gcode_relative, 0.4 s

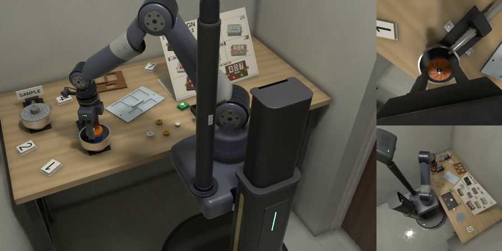R 323 391 80, 0 0 -100, 88 -47 0, 56. Base. Camera -781 544 994, 69 -33 -64, -43 -91 0

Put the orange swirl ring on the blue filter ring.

G91 G1 X-0.3 Y-0.2 Z-14.4 A0.0 B0.0 C0.0 S46.5
